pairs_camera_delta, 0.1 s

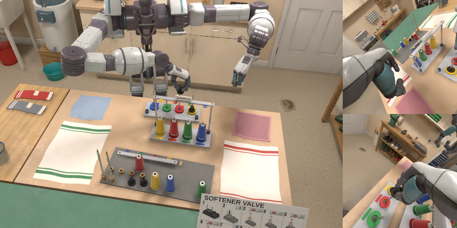R 54 -154 1848, 0 71 70, 100 -1 1, 13, tips 22 41 153, 34 75 155, 9 74 154. L 357 -163 1670, -1 72 69, 54 -58 61, 15, tips 24 -33 134, 26 -82 136, 8 -55 93. Base. Camera 1372, 1 -72 -69

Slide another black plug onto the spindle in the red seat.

R: position x=-2 y=+4 z=+0 rotation rx=-1.3 ry=+0.0 rz=+0.0 grip=-13 thumb thumb_x=+1 thumb_y=+11 thumb_z=-3 index index_x=-1 index_y=-6 index_z=-2 middle middle_x=+0 middle_y=-5 middle_z=-2 | L: position x=+0 y=+0 z=+0 thumb thumb_x=+0 thumb_y=+0 thumb_z=+0 index index_x=+0 index_y=+0 index_z=+0 middle middle_x=+0 middle_y=+0 middle_z=+0 | base forward=+0 left=+0 turn_left=+0.0
